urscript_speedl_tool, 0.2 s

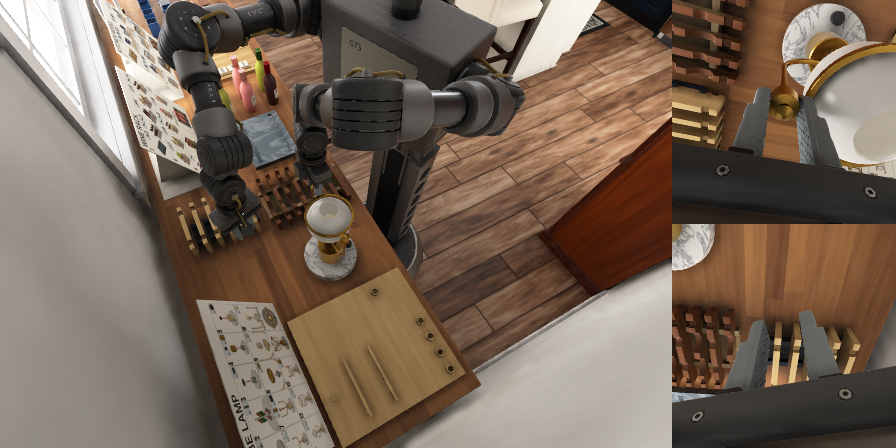R -232 806 432, 0 100 0, -70 0 -72, 27. L -53 786 555, 0 100 0, 48 0 -88, 24. Base. Camera 1079, 0 87 49, 100 0 0

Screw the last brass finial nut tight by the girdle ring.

speedl(in_tool([0.000, 0.000, 0.000, 0.00, 0.00, 0.00]), a=5) # right
rq_move(191) # right
speedl(in_tool([0.000, 0.000, 0.000, 0.00, 0.00, 0.01]), a=5) # left
rq_move(164) # left
set_base([0.000, 0.000, 0.00])
